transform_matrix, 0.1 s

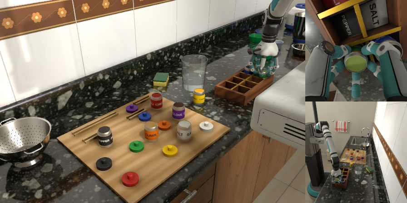R 464 -527 918, 1 0 -100, 30 -95 0, 44, tips 0 -30 147, 29 -9 146, 18 24 146, -18 24 147, -29 -10 146. Base. Camera -30 664 1463, 63 -60 -50, -70 -71 -3
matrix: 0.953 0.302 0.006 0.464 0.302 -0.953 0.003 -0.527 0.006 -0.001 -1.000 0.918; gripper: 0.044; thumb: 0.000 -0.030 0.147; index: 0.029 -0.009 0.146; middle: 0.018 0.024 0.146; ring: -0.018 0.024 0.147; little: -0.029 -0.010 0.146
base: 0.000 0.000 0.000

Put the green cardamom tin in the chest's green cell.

matrix: 0.953 0.302 0.006 0.464 0.302 -0.953 0.003 -0.527 0.006 -0.001 -1.000 0.916; gripper: 0.045; thumb: 0.000 -0.031 0.147; index: 0.030 -0.009 0.146; middle: 0.018 0.025 0.146; ring: -0.019 0.024 0.147; little: -0.030 -0.010 0.146
